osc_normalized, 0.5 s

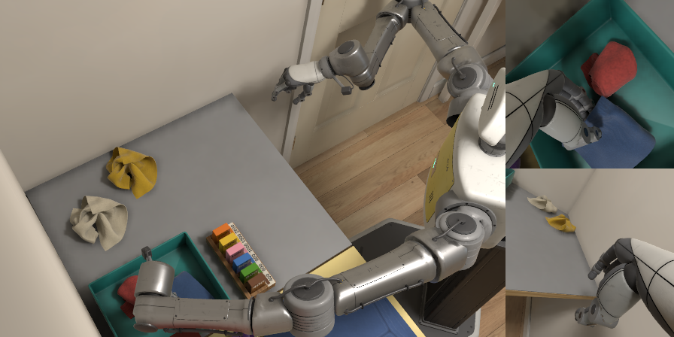R 572 -183 118, 29 10 -95, 90 31 31, 34, tips 13 16 134, 16 85 136, 7 47 81, -11 43 71. L 702 474 44, -38 -43 -82, -54 -62 58, 17, tips 16 -34 135, 25 -67 136, 7 -67 136, -11 -68 131. Base. Camera 452 919 1504, 9 -52 -85, -96 -26 6

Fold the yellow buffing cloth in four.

[0.000, 0.000, 0.000, 0.000, 0.000, 0.000, 0.34, 0.000, 0.000, 0.000, 0.000, 0.000, 0.000, 0.000, 0.000, 0.000, 0.000, 0.000, 0.000, 0.025, 0.067, 0.009, 0.029, -0.022, -0.001, 0.57, 0.000, 0.012, -0.003, 0.002, -0.019, 0.001, -0.001, -0.013, -0.003, 0.002, -0.013, -0.001, 0.000, 0.000, 0.000]
